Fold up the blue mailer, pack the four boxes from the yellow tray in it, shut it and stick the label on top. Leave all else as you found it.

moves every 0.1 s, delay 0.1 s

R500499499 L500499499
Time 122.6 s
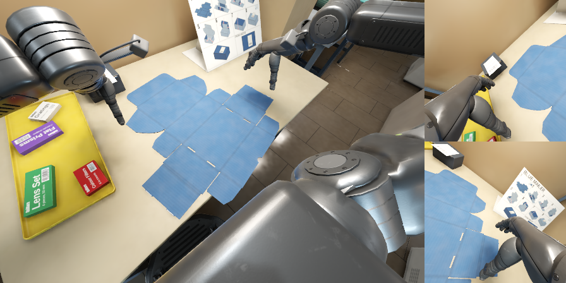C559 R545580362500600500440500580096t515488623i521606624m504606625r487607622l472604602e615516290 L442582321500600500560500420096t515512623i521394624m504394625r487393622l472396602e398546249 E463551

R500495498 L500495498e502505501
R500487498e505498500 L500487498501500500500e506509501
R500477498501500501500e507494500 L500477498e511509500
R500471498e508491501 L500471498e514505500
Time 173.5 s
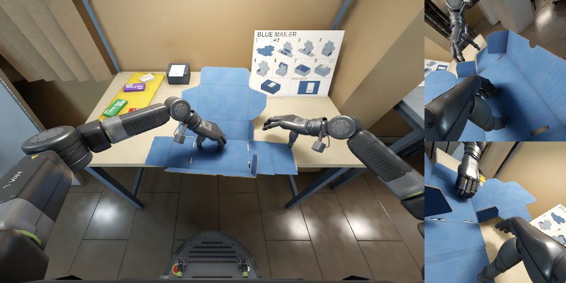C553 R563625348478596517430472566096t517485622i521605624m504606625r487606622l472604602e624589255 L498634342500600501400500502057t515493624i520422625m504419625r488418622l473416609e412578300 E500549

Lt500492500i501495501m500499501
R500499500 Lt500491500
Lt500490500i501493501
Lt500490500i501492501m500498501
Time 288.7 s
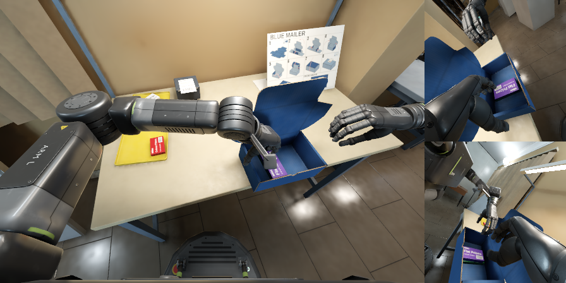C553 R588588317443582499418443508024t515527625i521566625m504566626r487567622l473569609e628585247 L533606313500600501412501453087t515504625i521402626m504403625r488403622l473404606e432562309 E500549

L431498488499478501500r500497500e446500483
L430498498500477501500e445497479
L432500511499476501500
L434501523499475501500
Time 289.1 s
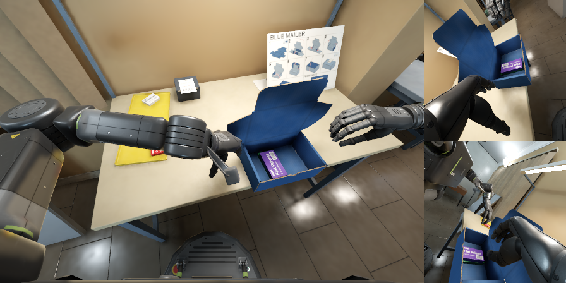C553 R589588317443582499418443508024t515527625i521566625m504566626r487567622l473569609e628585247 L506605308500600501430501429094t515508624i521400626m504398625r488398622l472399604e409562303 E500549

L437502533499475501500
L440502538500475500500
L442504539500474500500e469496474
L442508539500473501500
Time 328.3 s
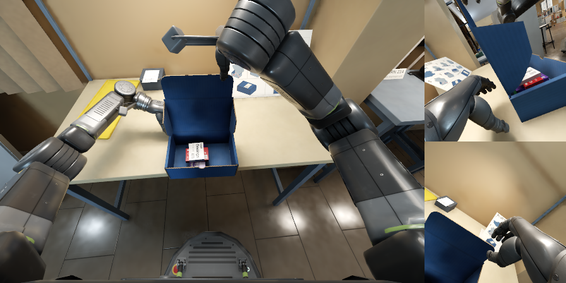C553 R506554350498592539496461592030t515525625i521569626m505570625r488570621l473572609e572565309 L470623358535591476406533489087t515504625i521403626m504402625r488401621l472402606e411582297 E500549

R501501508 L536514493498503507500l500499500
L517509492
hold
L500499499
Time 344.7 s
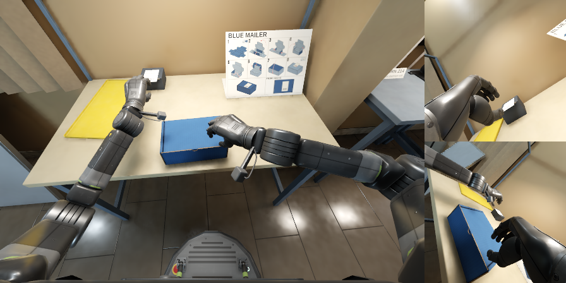C553 R504603329477590536427459555026t515526624i521568625m504568625r487568621l473570609e609583283 L432601392494556582504583444026t515473624i521433626m504433625r488432621l472430609e407613267 E500549

R520496511491478488500
R519496512491478488500
R519497512491477489500
R519497512490476489500
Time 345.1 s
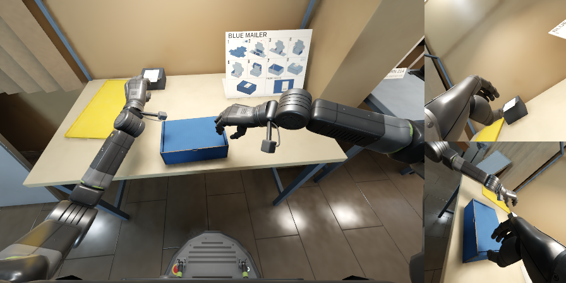C553 R513602334484597519408478533026t515526624i521568625m504568625r487568621l473570609e614564286 L432601392493556583504583444026t515473624i521433626m504433625r488432621l472430609e409614267 E500549

R518496510491476489500
R518495510491476488500
R517496509492478489500
R511497506495485493500
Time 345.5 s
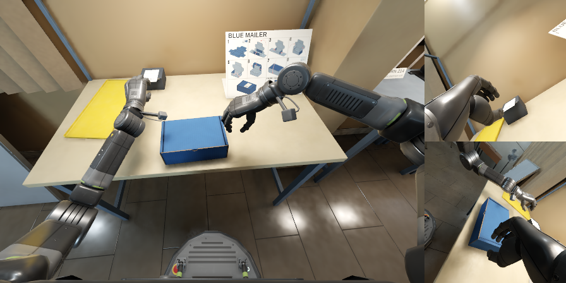C553 R521601339497600502400497500026t515526624i521568625m504568625r487568621l473570609e607559293 L432601392493556583504583444026t515473624i521433626m504433625r488432621l472430609e409614267 E500549

R505498502
hold
hold
hold
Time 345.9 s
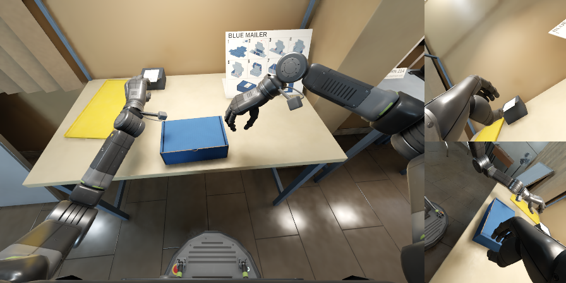C553 R523601340500600500400500495026t515526624i521568625m504568625r487568621l473570609e606559294 L432601391493556583504583444026t515473624i521433626m504433625r488432621l472430609e409614267 E500549

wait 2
R499499498
hold
R499499498
hold
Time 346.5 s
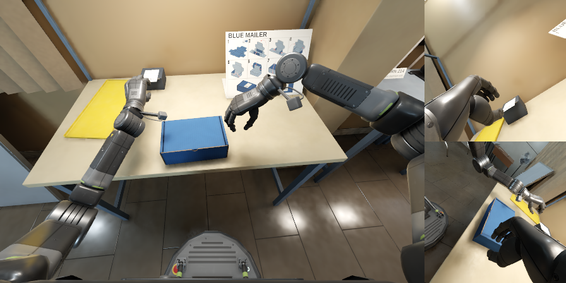C553 R523601339500600500400500495026t515526624i521568625m504568625r487568621l473570609e606559294 L432601392493556583504583444026t515473624i521433626m504433625r488432621l472430609e409614267 E500549

hold
B504502500
B515508500
B528516500
R497501504499500499500 B539522501
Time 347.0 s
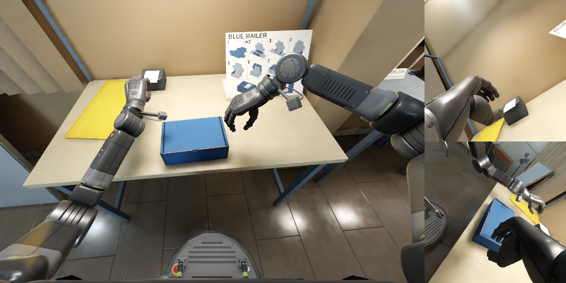C553 R522601340499600501400499495026t515526624i521568625m504568625r487568621l473570609e605559296 L432600392493556583504583445026t515473624i521433626m504433625r488432621l472430609e408614269 E500549

B542524501
R498500502 B537521501
B526514500
B511506500
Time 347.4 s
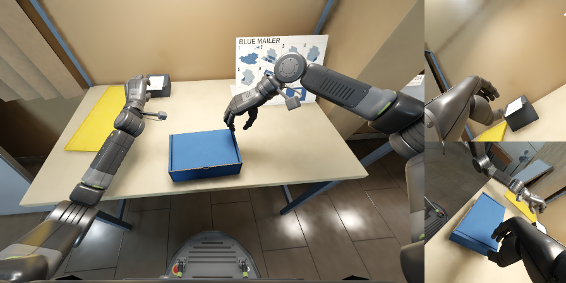C554 R523601339501600499400501495026t515526624i521568625m504568625r487568621l473570609e606558293 L432602391493557582504582444026t515473624i521433626m504433625r488432621l472430609e410614265 E500549

L504493493
hold
hold
hold
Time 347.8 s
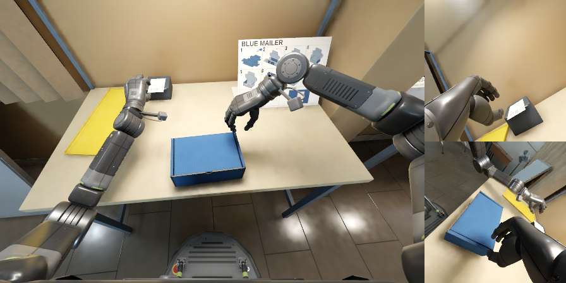C553 R523600339500600501400500495026t515526624i521568625m504568625r487568621l473570609e606558295 L432600391493555583504583445026t515473624i521433626m504433625r488432621l472430609e408614267 E500549

hold
hold
hold
hold
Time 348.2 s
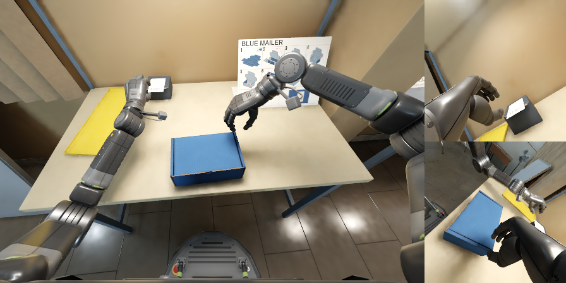C553 R522601339500600500400500495026t515526624i521568625m504568625r487568621l473570609e606558294 L432601392493556583504583444026t515473624i521433626m504433625r488432621l472430609e409614266 E500549

hold
hold
L499512509
L498525518
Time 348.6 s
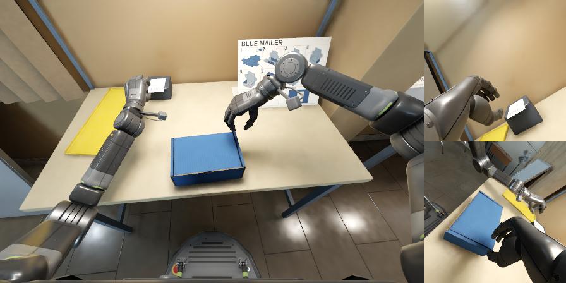C553 R522601339500600500400500495026t515526624i521568625m504568625r487568621l473570609e605558295 L432601392493556583504583444026t515473624i521433626m504433625r488432621l472430609e410614267 E500549

L497534523
L497532523
L497529523500499500500
L498524522
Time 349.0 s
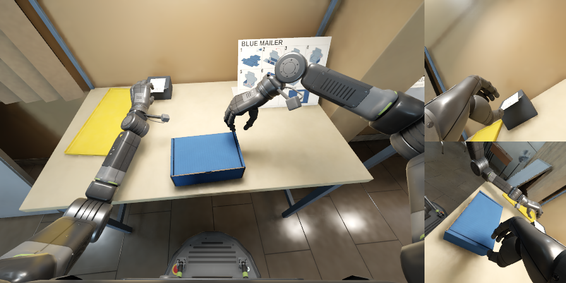C553 R522601339500600500400500495026t515526624i521568625m504568625r487568621l473570609e605558294 L431614401493556583504583444026t515473624i521433626m504433625r488432621l472430609e422617272 E500549

L500514514
L501505505
hold
hold
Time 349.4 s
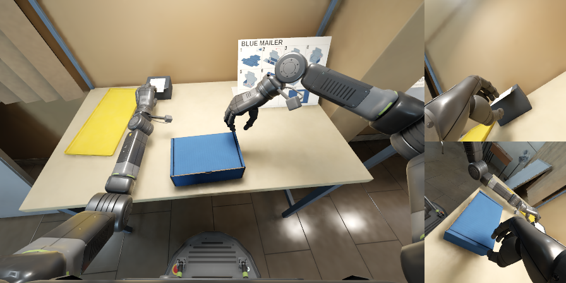C553 R522601339500600500400500495026t515526624i521568625m504568625r487568621l473570609e605558294 L430619406493556582504583444026t515474624i521433626m504433625r488432621l472430609e430617275 E500549

hold
hold
L499499508
L498498518
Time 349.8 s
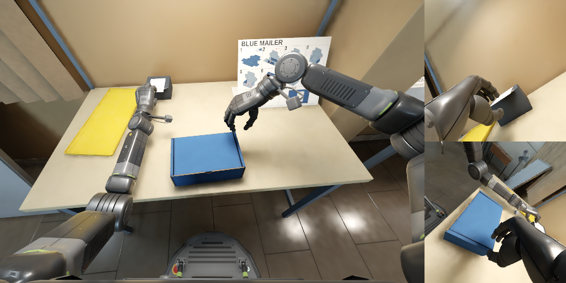C553 R522601339500600500400500495026t515526624i521568625m504568625r487568621l473570609e605558294 L430619406492556582505583444026t515474624i521433626m504433625r488432621l472430609e430617275 E500549

L499498523
L499499521500501500500
L501499513
hold
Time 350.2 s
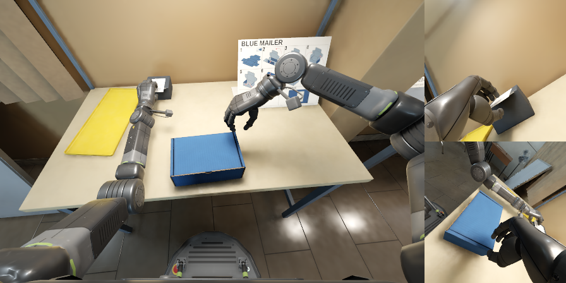C553 R522601339500600500400500495026t515526624i521568625m504568625r487568621l473570609e605558294 L430619415493556583504583444026t515474624i521433626m504433625r488432621l472430609e439610284 E500549

hold
Lt500497500i500504500m500502500r500502500l500503500
Lt500495500i500507500m500505500r500505500l500505500
Lt500495500l501505500
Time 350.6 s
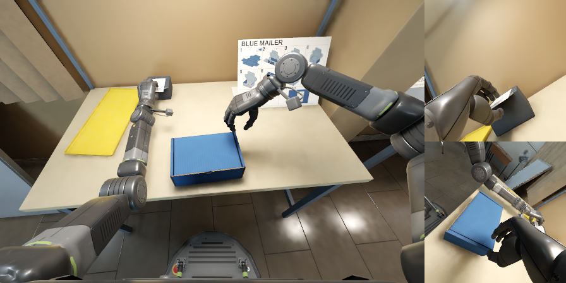C553 R522601339500600500400500495026t515526624i521568625m504568625r487568621l473570609e605558294 L430619416493556583504583444023t515472624i521435626m504434625r488433621l472431609e440610285 E500549

Lt500495500i500507499m500505500r500505500l501506500
Lt500496500i500507499m500505500r500505500l500505500
Lt500496500i500506500m500505500r500505500l500505500
Lt500496500i500505500m500505500r500505500l500505500
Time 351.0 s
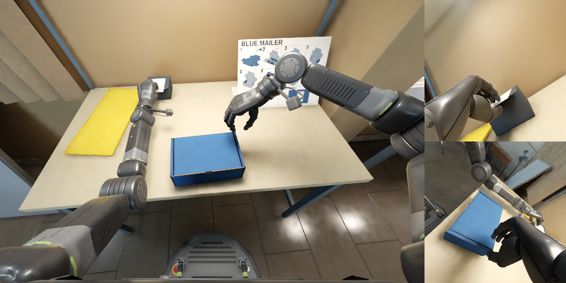C553 R522601339500600500400500495026t515526624i521568625m504568625r487568621l473570609e605558294 L430619416493556583504583444008t515466624i521444625m504441625r488441622l472439609e440610285 E500549

Lt500495500m500505500r500505500l500505500
Lt500495500i500499500m500505500r500505500l500505500
Lt500494500m500505500r500505500l500505500
Lt500496499i500504499m500501499r500506500l500506500
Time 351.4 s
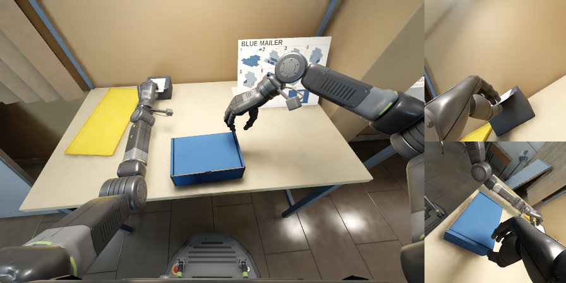C553 R522601339500600500400500495026t515526624i521568625m504568625r487568621l473570609e605558295 L430619416493556583504583444004t515464625i521444626m504445626r488446622l472444609e440610285 E500549

L499500500t501493497i500506498m500502498
Lt501491496i500507498m500503497r500502499
L499500500500500499500i500505498r500502499
L499501499t501491497i500505498m500503499l500501500
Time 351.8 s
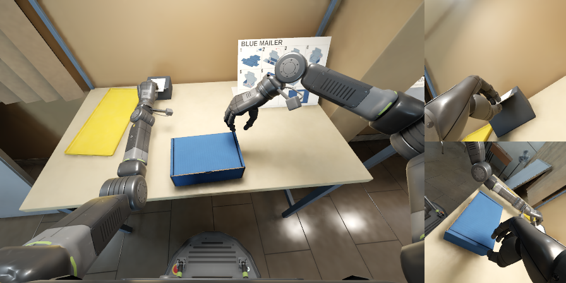C553 R522601339500600500400500495026t515526624i521568625m504568625r487568621l473570609e605558295 L430618416493556583504583445001t515462624i521446625m504446625r487449622l472449609e440610285 E500549

Li499506498
hold
Lt500493498r501503499
L500498500
L499491501
L499482504
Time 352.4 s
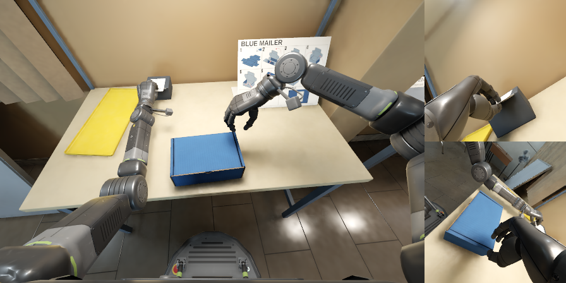C553 R522601339500600500400500495026t515526624i521568625m504568625r487568621l473570609e605558295 L430618416493556583504583445000t515461624i521447625m504447625r488449622l472450609e438610285 E500549

L499474507
L499466508i500503499
L499462507m500501500
L499458506i500504499
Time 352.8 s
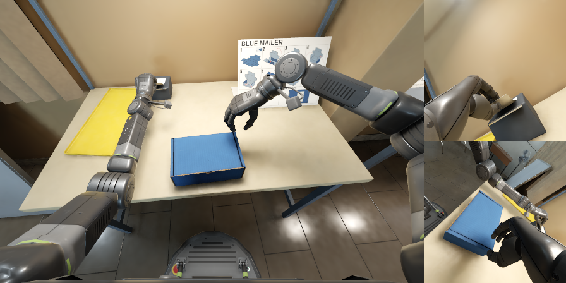C553 R522601339500600500400500495026t515526624i521568625m504568625r487568621l473570609e605558294 L430608419493556583505583444000t515460624i521448625m504448624r488451621l472450609e427604288 E500549

L500456505e471473512
L500465504e479478510
L500480502
hold
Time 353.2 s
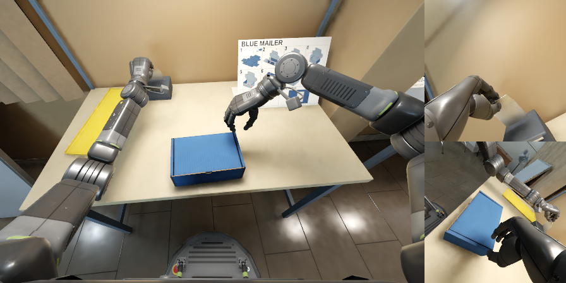C553 R522601339500600500400500495026t515526624i521568625m504568625r487568621l473570609e605558294 L429593421493556583505583444000t515460624i521448625m504447625r488451621l472450609e418597291 E500549

hold
hold
L516497478501500500500
L531497457501499500500
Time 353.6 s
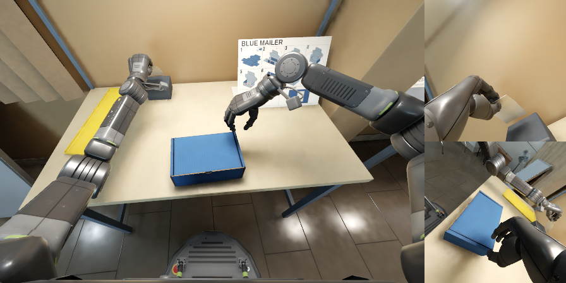C553 R522601339500600500400500495026t515526624i521568625m504568625r487568621l473570609e605558294 L430593421493556583505583444000t515460624i521448625m504447625r488451621l472450609e417598290 E500549

L541498444501499500500
L541496444501499500500e499528471
L541497445501499501500m500502498r500499500e503525473
L541497445502499501500e508524475
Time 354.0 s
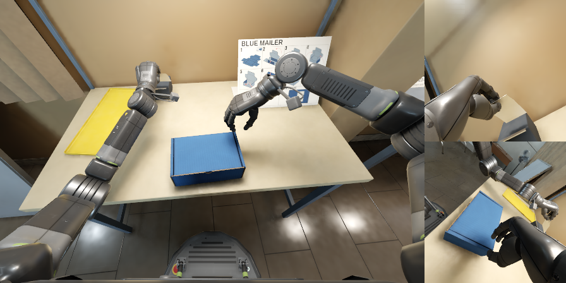C553 R522601339500600500400500495026t515526624i521568625m504568625r487568621l473570609e605558294 L446592400492555583505584446000t515460624i521448625m504447625r488451621l472450609e416610278 E500549

L541498446502499500500e513524476
L541497445e517522477
L541497445501498500500e520521477
L541496445e523519478
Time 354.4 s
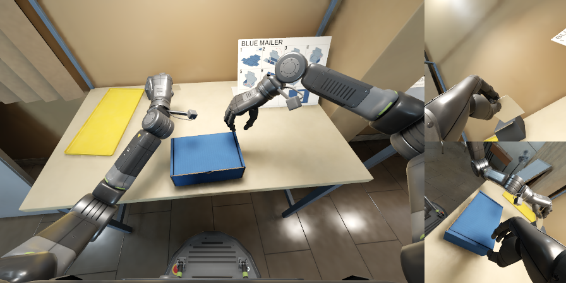C553 R522601339500600500400500495026t515526624i521568625m504568625r487568621l473570609e605558294 L460591382491553584505585447000t515460624i521448625m504447624r488450621l472450609e420617270 E500549

L541497446501498500500e526518478
L541496445502499500500e521514482
L541497445502499500500e515508491
L541497445e512504497
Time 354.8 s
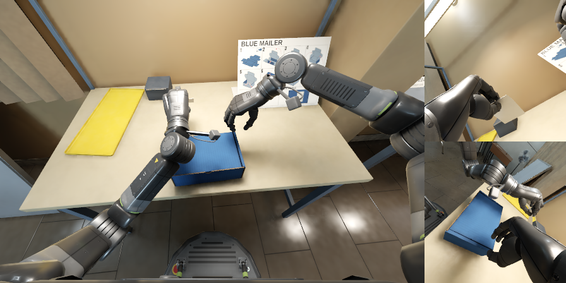C553 R522601339500600500400500495026t515526624i521568625m504568625r487568621l473570609e605559295 L478590358490551585506586449000t515460624i521448625m504447624r488450621l472450609e429625261 E500549

L540499445501499500500e521506492
L538501445502498501500e527510482
L531509444503499501500e521512472
R497499499 L523518446503499500500e510511467
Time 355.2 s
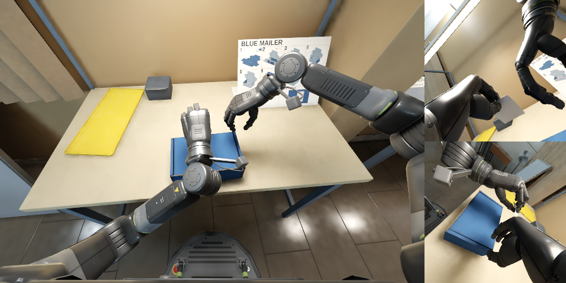C553 R522601340500600500400500495026t515526624i521568625m504568625r487568621l473570609e605558295 L494591337488549586507587451000t515460624i521448625m504447624r488450621l472450609e438628255 E500549

R481502499500498500500 L513526459502500500500e499509471
R464505499500496500500 L507529475e494505478
R453507500500495500500 L502529484501500500500e491503483
R453507501500495500500 L501528486e492502486
